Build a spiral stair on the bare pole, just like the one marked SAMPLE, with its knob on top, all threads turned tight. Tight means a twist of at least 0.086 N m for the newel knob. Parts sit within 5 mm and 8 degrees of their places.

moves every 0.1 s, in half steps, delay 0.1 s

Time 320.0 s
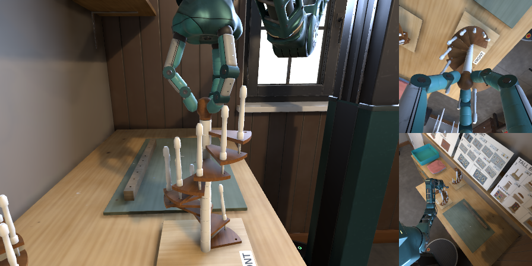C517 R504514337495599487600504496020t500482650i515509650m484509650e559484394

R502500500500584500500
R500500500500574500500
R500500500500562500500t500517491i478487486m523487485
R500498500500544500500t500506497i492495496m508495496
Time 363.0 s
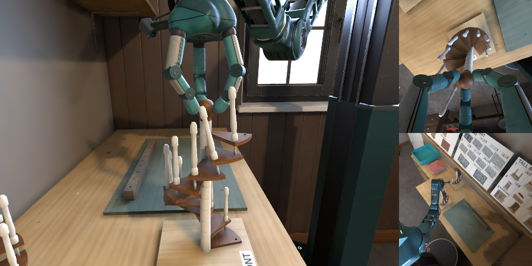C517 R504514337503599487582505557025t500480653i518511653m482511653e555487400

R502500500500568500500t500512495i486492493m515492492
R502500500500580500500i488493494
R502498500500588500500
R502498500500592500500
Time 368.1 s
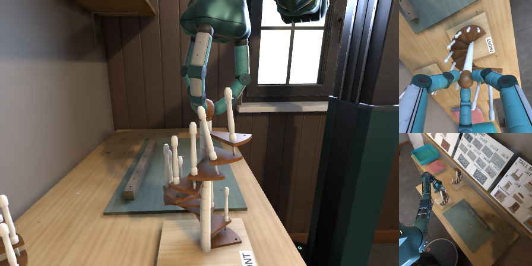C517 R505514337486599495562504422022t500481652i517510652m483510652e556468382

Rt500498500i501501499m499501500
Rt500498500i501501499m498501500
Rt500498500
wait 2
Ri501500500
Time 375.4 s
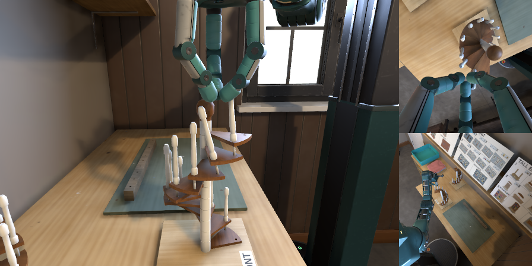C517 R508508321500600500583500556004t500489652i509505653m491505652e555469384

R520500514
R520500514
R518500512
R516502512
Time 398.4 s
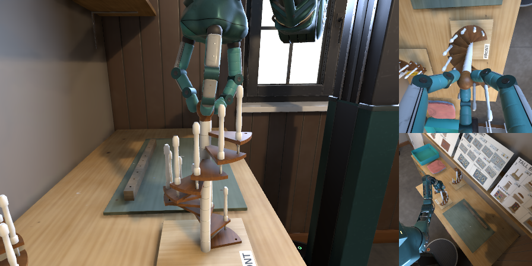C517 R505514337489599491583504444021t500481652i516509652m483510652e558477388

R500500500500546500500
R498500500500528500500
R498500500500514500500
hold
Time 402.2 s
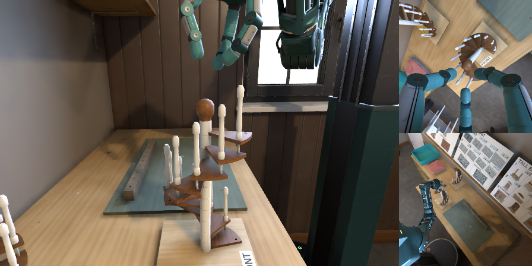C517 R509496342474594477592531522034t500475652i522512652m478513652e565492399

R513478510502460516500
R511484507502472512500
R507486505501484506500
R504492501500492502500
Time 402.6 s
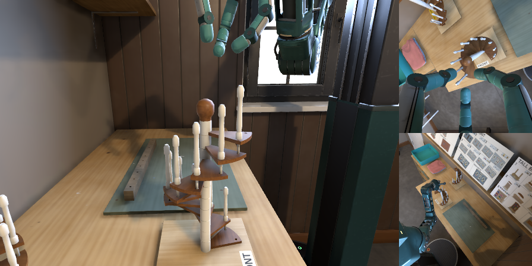C517 R511491344471591471580540545034t500475652i522512652m478513652e566496404

hold
R500500500
hold
hold
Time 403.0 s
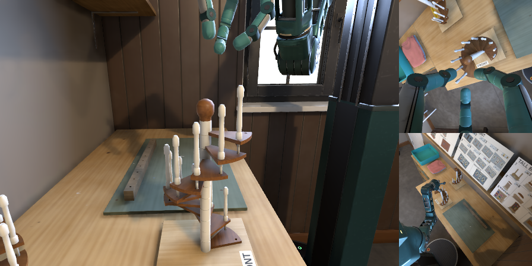C517 R511491344471591471579540547034t500475652i522512652m478513652e566496404

hold
hold
hold
hold
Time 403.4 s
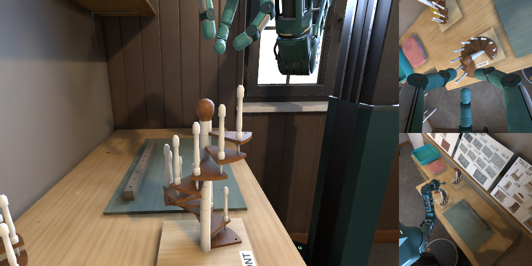C517 R511491344471591471579540547034t500475652i522512652m478513652e566496404

hold
hold
hold
hold
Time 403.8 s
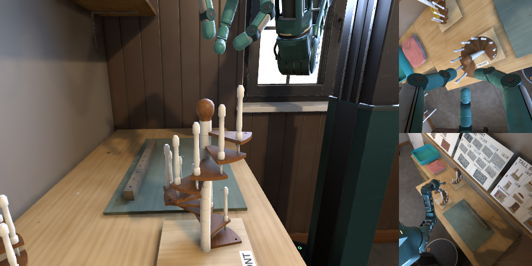C517 R511491344471591471579540547034t500475652i522512652m478513652e566496404

done
